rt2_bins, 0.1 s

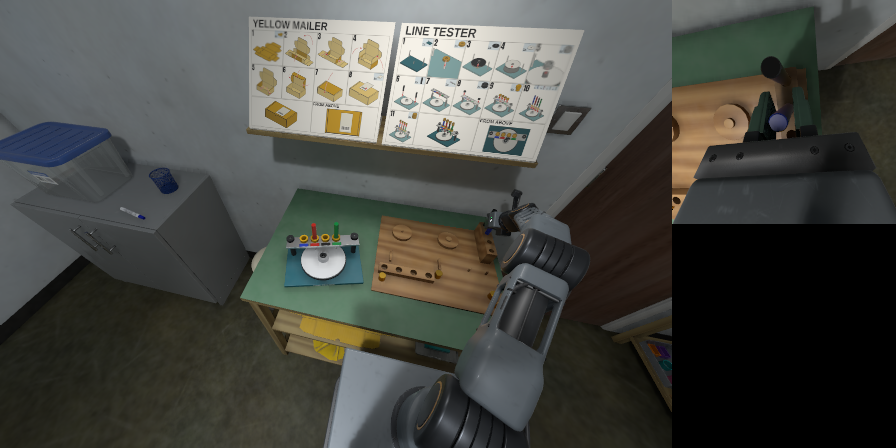R 722 -257 115, 60 2 -80, 2 -100 -1, 23. Base. Camera 17 184 774, 65 15 -74, 22 -98 0

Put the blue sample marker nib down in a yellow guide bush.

0 128 128 128 128 128 128 237 128 128 128
